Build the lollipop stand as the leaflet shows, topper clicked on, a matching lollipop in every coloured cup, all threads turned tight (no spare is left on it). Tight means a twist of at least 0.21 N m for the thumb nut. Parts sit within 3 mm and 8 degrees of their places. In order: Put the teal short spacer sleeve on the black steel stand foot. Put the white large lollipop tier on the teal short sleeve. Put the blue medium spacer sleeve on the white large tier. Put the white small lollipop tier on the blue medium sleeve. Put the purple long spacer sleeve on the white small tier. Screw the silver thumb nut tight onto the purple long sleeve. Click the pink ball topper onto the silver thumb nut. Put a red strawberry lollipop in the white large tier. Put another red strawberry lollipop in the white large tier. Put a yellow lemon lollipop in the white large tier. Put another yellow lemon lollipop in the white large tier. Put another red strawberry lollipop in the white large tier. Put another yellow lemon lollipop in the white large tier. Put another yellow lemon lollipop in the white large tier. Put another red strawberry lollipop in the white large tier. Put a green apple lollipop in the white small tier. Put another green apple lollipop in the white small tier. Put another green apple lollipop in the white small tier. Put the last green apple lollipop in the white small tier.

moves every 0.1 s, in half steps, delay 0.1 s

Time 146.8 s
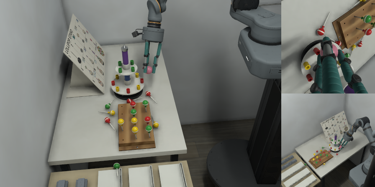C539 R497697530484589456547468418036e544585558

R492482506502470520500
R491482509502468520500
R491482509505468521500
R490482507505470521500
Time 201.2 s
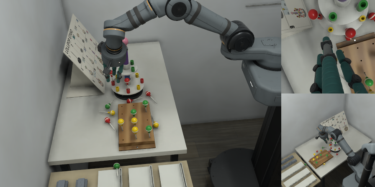C539 R459691502486594532587496549036e524603489

R532506414504466488500
R534508410504466488500
R535510408506464488500
R535510411506464488500
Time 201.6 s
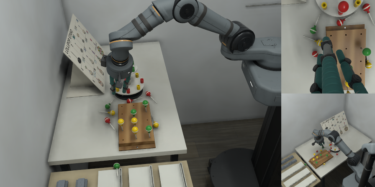C539 R466692483486594532570487570036e527600479

R536512413505464489500
R538516412504464488500
R539518411505464487500
R537516410506466488500
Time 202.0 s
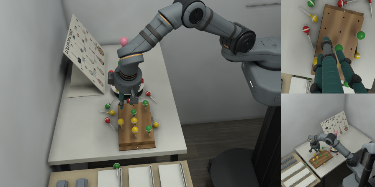C539 R474695464486594532547478586036e531600467

R537514410506466488500
R537512417505468489500
R532512431503472490500
R525508445504478492500
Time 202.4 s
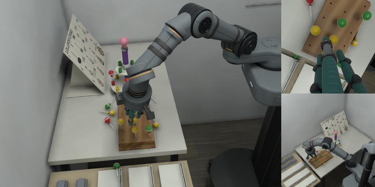C539 R482698446485593532523472593036e535602454

R517506461502484496500
R510504476500490497500
hold
hold
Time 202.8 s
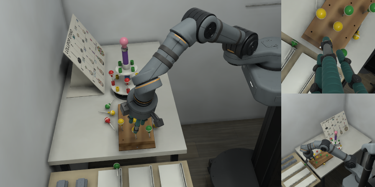C539 R486699438485593532512469594036e537603448

R498500501
hold
R500502500
R500508503
R497516507
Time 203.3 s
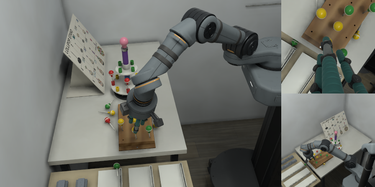C539 R486699438485594532512470595036e537604448

R494530512
R492540516
R492540516
R491532511500498500500
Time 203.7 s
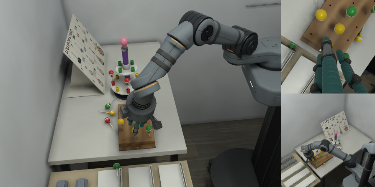C539 R484705441485593532512469594036e535606449

R496520508
R498510504
hold
R500502500
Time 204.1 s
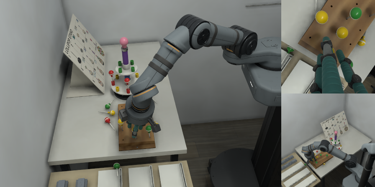C539 R483710443485593532511469594036e533609449

hold
R500500500500500500480
hold
hold
hold
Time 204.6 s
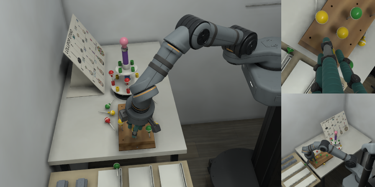C539 R483710443485593532511469594030e533609449

hold
hold
hold
hold
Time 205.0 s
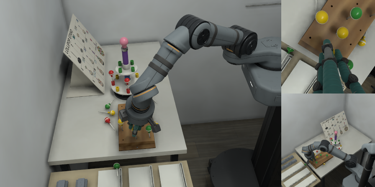C539 R483710443485593532511469594024e533609449

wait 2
R500492500
R500480500
R501460502
R505446507499498498500
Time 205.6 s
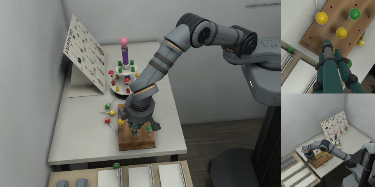C539 R483707443485593532511469595024e534608450

R513446525498488497500
R525458546497478492500
R533468560496470491500
R538474567495466489500
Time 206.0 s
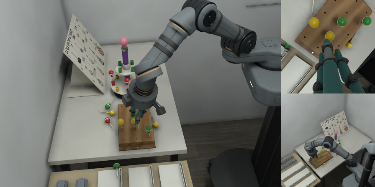C539 R487697449484595528499471596024e538598457

R540478570495464489500
R540478570495464489500
R535478570493464490500
R531478574494464492500
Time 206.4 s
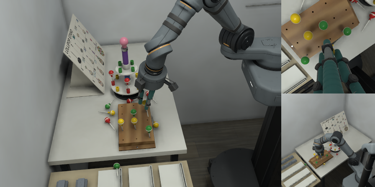C539 R495692464483597519471476593024e546586473

R524478581495464493500
R515476587495464493500
R506476591495464493500
R500478596494464495500
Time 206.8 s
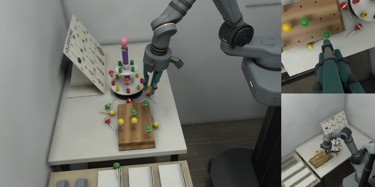C539 R500686484483598509443482580024e555577495

R493478601495462496500
R490478603494462499500
R487478603494462499500
R485478604494462499500
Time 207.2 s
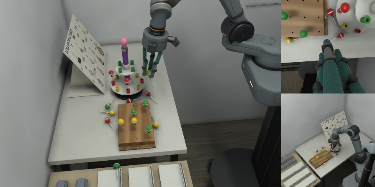C539 R498682503483598501425486565024e558576508

R480478600496462501500
R474480597495462503500
R465484596495462503500
R456486593495464503500
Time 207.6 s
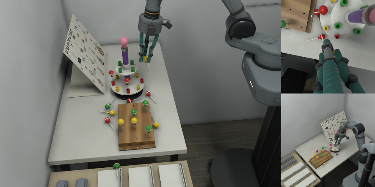C539 R493677524483598492410488543024e559578523

R445490588496464505500
R439492583496464508500
R436500572496466508500
R434508559496468508500
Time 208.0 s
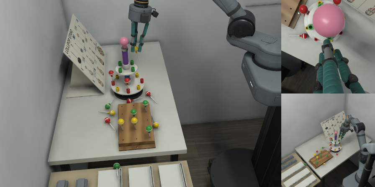C539 R481675543483597483403486518024e550588537

R432524539497468510500
R432536519497468510500
R437550494497470510500
R439558477499474508500
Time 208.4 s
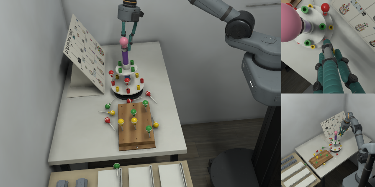C539 R468681550483595475402481495024e536606545

R447556471499478508500
R457548471497482507500
R471532479499488506500
R482520486500494503500e486544488
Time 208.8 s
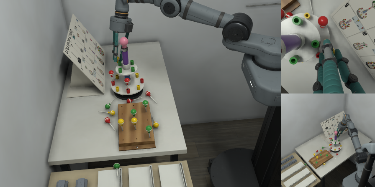C539 R458692544483594470405476481024e526624544

R492508496501498502500e494524495
Re495512496
R500500500
hold
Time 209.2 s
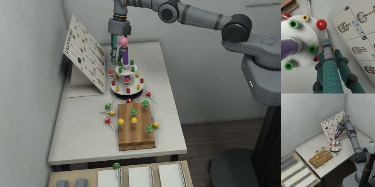C539 R456693543482594471405475479024e523631542

hold
R500500500497500502500
R499498498495500503500
R498498501493500505500
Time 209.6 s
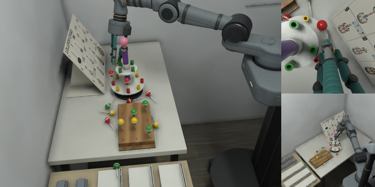C539 R456694543482593469406475479024e524630542

R500498503495500503500
hold
R499500498
hold
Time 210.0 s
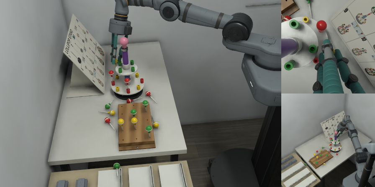C539 R456693543480592467406472480024e525629544

hold
R499500498498500501500
hold
R499504498498500501500
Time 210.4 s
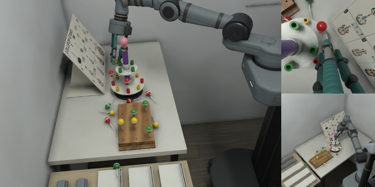C539 R456693543480592466406472480024e525629544

R499508498
R500512500
R501516502
R500520500501500502500
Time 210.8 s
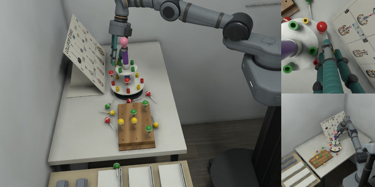C539 R456695543480592466406472480024e525630545

R502522499502500503500
R500516500503500505500e515474504
R500512500503500505500
hold
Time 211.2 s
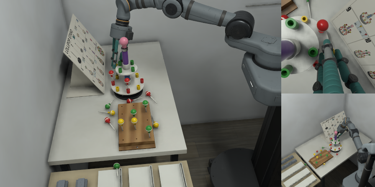C539 R456699542478592467407470480024e527627546

hold
R498500501
hold
R498500501500500500510
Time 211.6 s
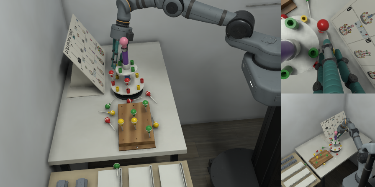C539 R456700542477592468407470479024e528625546

R498500501500500500506
hold
hold
hold
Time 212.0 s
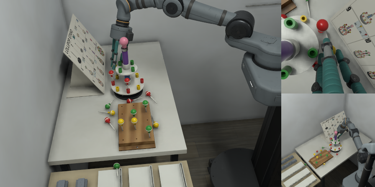C539 R456700542477592468407470479030e528626546

hold
R500500500500500500486
hold
hold
hold
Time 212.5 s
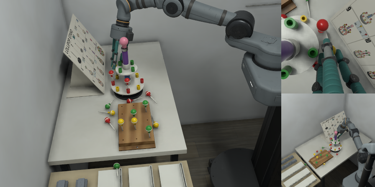C539 R456700542477592468407470479028e528626546

hold
hold
hold
hold
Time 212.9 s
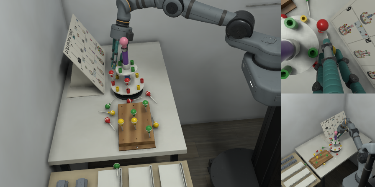C539 R456700542477592468407470479027e528626546

hold
hold
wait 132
R500500500500500500510
R500500500500500500503
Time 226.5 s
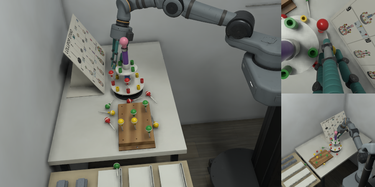C539 R456700542477592468407470479027e528626546

hold
R497500500502500496500
R494500499501500492500
R495500493500500490500e463576475
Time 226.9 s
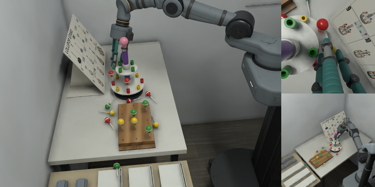C539 R456700543478592468407471479030e527626545

R499502496e472562478
R503502498500502497500e489526488
Re498500497
hold
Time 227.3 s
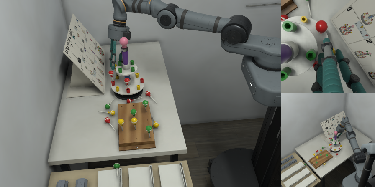C539 R456700542482593468405475480030e522637541

hold
R499502498502500499486
hold
hold
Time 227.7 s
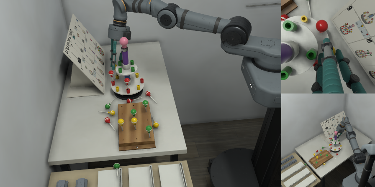C539 R456700542482593469405475480028e522636541

R500500500
hold
hold
hold
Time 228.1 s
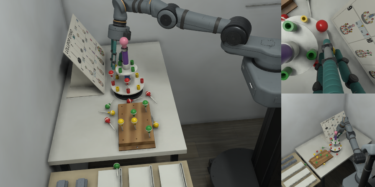C539 R456700542482593469405475480025e522636541

hold
R500500500498498501500e505502511
R500498503500498503500e515500521
R502498503499500506500e528496529
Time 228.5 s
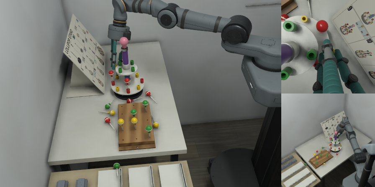C539 R456700542482593469405475479024e523637542

R505498504497502510500e539498534
R507498503496500512500
R504500502
R500502500
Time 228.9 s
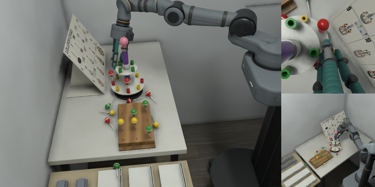C539 R457700542476592468407469480024e529637548

hold
hold
hold
hold
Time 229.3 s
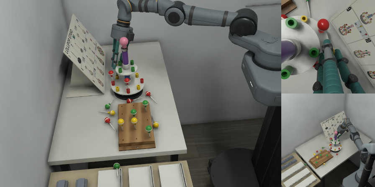C539 R457700542476592468407469480024e530637548

R500500500497500500500
hold
R500500500500500500510
R502500499500500500506
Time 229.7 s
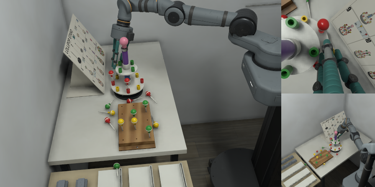C539 R457700542476591467407469480024e530637549

hold
hold
hold
hold
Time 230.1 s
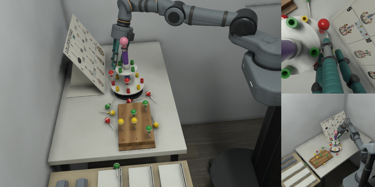C539 R457700542476591467407469480030e530637549

hold
R498500501502500503500e510488500
R498500501506500505500e519488499
Re512494499
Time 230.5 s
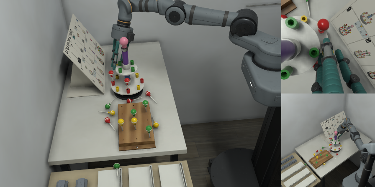C539 R457700542475591468408468480030e531636549

R500498500502500503500
hold
hold
hold
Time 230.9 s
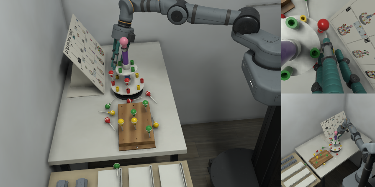C539 R457700542473591469408466479030e533636549

R501500502500500500486
hold
hold
hold
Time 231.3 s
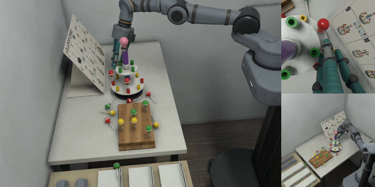C539 R457700542473591469408466479026e533636549

hold
hold
hold
hold
R500500500500500500510
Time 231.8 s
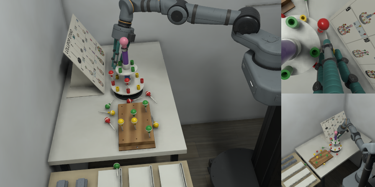C539 R457700542473591469408466479024e533636549

R500500500500500500503
R497500500
R496500501
R496500501
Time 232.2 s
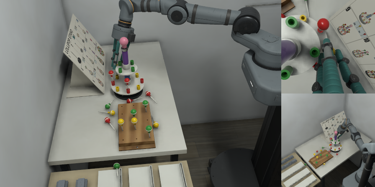C539 R457700542473591469408466479027e533636549

hold
R500498500500500500503
hold
hold
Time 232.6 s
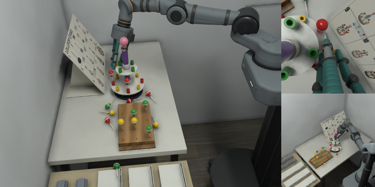C539 R456700542473591469408466479029e532636548

hold
hold
hold
R498500501498500497500
R498500501497500495486
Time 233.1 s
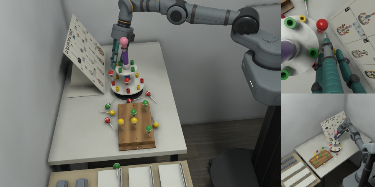C539 R456700543474591469408466479030e532636548

hold
hold
R503500500
hold
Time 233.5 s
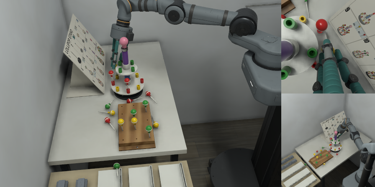C539 R456700543475591468408468479025e530635548

hold
hold
R500500500501500502500
R502500499502500503500
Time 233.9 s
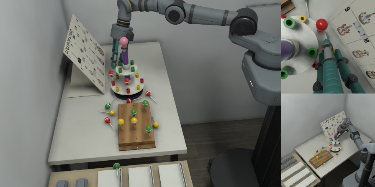C539 R456700543475591468408468479024e530635548

R502500499502500503500
R502502499502500503500
hold
hold
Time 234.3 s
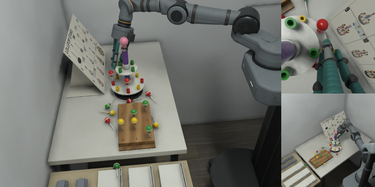C539 R456700542473591470408466479024e533635548

hold
hold
R498502501500500503500
R500502503501500504500
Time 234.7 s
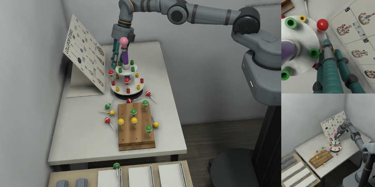C539 R456700542472591470409465479024e533636549

hold
R498502501501500502510
R498502501502500499506
hold
